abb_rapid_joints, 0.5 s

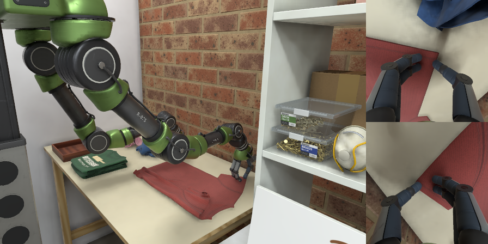R joints -5 37 55 -13 -54 -159, 747 -181 18, 0 0 -100, -98 20 0, 21, tips 0 -20 145, 12 18 146, -12 19 146. L joints -7 19 83 -11 -64 -163, 652 170 18, 1 0 -100, 99 15 1, 21, tips 0 20 146, 12 -18 146, -12 -18 146. Torso joints 603. Base. Camera -162 -878 587, 61 75 -27, 77 -63 0
T_ROB_R: MoveAbsJ [-5.1,37.1,54.7,-13.1,-53.7,-159.4], vmax, fine, tool0;
T_ROB_R: g_MoveTo 20.8;
T_ROB_R: Set_thumb [0.0,-19.5,145.2];
T_ROB_R: Set_index [11.5,18.2,146.2];
T_ROB_R: Set_middle [-11.5,18.5,146.3];
T_ROB_L: MoveAbsJ [-7.0,19.5,83.0,-11.2,-63.6,-162.9], vmax, fine, tool0;
T_ROB_L: g_MoveTo 21.0;
T_ROB_L: Set_thumb [0.0,19.8,145.6];
T_ROB_L: Set_index [11.5,-18.3,146.2];
T_ROB_L: Set_middle [-11.5,-18.4,146.2];
Set_torso [603.1];
Set_base [0.0,0.0,0.0];

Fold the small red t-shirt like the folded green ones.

T_ROB_R: MoveAbsJ [-5.2,36.2,55.8,-13.1,-54.1,-159.3], vmax, fine, tool0;
T_ROB_R: g_MoveTo 9.1;
T_ROB_R: Set_thumb [0.0,-13.1,145.7];
T_ROB_R: Set_index [11.5,12.3,146.7];
T_ROB_R: Set_middle [-11.5,11.3,146.8];
T_ROB_L: MoveAbsJ [-7.1,19.0,83.2,-11.2,-63.3,-162.8], vmax, fine, tool0;
T_ROB_L: g_MoveTo 9.2;
T_ROB_L: Set_thumb [0.0,12.6,145.6];
T_ROB_L: Set_index [11.5,-12.3,146.7];
T_ROB_L: Set_middle [-11.5,-12.3,146.7];
Set_base [0.0,0.2,0.0];
